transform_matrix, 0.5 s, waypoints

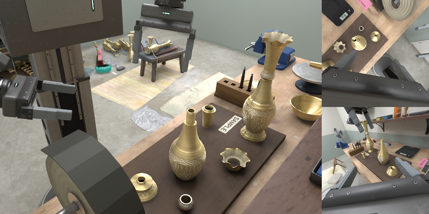R 416 -117 238, 39 89 -23, 92 -39 7, 110. L 482 87 308, 20 -30 -93, -71 -70 7, 105. Camera 984 -256 596, -68 47 -56, 56 83 2
right matrix: 0.031 0.919 0.394 0.416 0.242 -0.389 0.889 -0.117 0.970 0.068 -0.234 0.238; gripper: 0.110
left matrix: 0.675 -0.710 0.198 0.482 -0.649 -0.700 -0.297 0.087 0.350 0.072 -0.934 0.308; gripper: 0.105

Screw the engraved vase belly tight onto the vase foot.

right matrix: 0.054 0.770 0.635 0.460 0.363 -0.608 0.706 -0.042 0.930 0.192 -0.312 0.141
left matrix: 0.994 0.077 0.077 0.546 0.085 -0.992 -0.094 0.104 0.069 0.100 -0.993 0.289; gripper: 0.048
